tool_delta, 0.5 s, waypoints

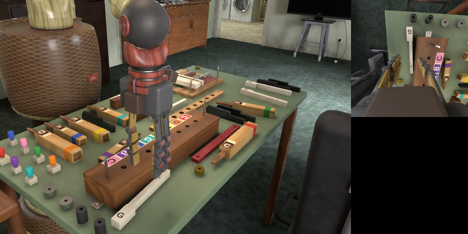R -49 364 528, 0 100 -1, -86 0 51, 53. Base. Camera 468, 1 44 90, 100 -3 0

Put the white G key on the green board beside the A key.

R505501502500499500500 B481423501
